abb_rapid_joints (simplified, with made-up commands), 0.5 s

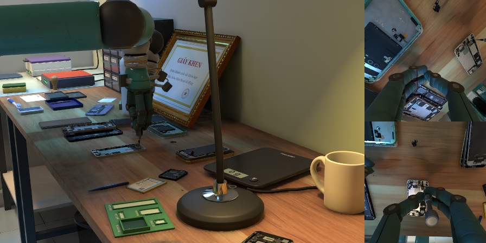R joints 109 53 -79 98 91 -84 154, 516 -95 73, 0 0 -100, 9 -100 0, 3, tips 0 -9 145, 12 10 146, -12 13 146. L joints 105 34 -73 59 -79 91 -91, 563 42 38, -28 -12 -95, -70 -65 29, 0, tips 0 6 145, 12 -4 146, -12 -3 146. Torso joints 380. Base. Camera 71 -1256 391, 43 87 -25, 90 -45 -2
T_ROB_R: MoveAbsJ [109.5,52.7,-79.0,98.2,91.3,-83.6,154.2], v10, fine, tool0;
T_ROB_R: g_MoveTo 3.4;
T_ROB_R: Set_thumb [0.0,-9.3,144.9];
T_ROB_R: Set_index [11.5,9.7,146.0];
T_ROB_R: Set_middle [-11.5,12.5,145.5];
T_ROB_L: MoveAbsJ [105.5,33.6,-73.1,58.6,-78.6,91.1,-90.9], v10, fine, tool0;
T_ROB_L: g_MoveTo 0.0;
T_ROB_L: Set_thumb [0.0,5.7,145.1];
T_ROB_L: Set_index [11.5,-3.9,146.2];
T_ROB_L: Set_middle [-11.5,-3.2,146.3];
Set_torso [380.2];
Set_base [0.0,0.0,0.0];

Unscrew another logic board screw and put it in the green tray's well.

T_ROB_R: MoveAbsJ [109.9,52.5,-80.9,98.0,91.3,-81.8,154.5], v20, fine, tool0;
T_ROB_R: g_MoveTo 0.0;
T_ROB_R: Set_thumb [0.0,4.7,137.9];
T_ROB_R: Set_index [11.5,1.8,143.0];
T_ROB_R: Set_middle [-11.5,-3.5,138.5];
T_ROB_L: MoveAbsJ [105.6,33.7,-73.0,58.6,-78.6,91.1,-90.8], v10, fine, tool0;
T_ROB_L: Set_thumb [0.0,3.9,144.4];
T_ROB_L: Set_index [11.5,-2.4,145.4];
T_ROB_L: Set_middle [-11.5,-1.6,145.9];
